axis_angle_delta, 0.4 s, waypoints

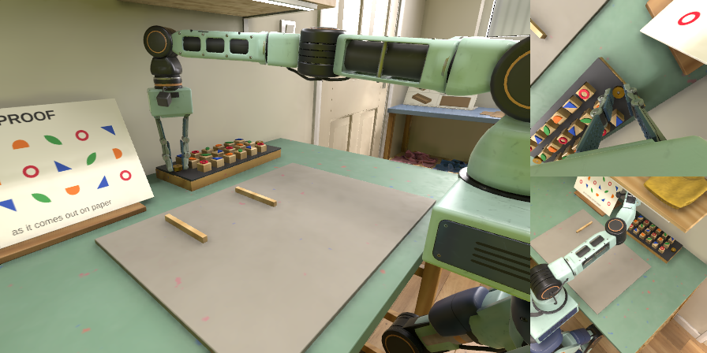R 697 148 58, 0 0 -100, 41 91 0, 24. Base. Camera 23 547 301, 63 -69 -36, -74 -67 0

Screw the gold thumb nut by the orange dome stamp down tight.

position: -0.1 0.1 0.0; rotation: 0.00 0.00 -1.00 44.6; gripper: 1.3
base: 0.0 0.0 0.0
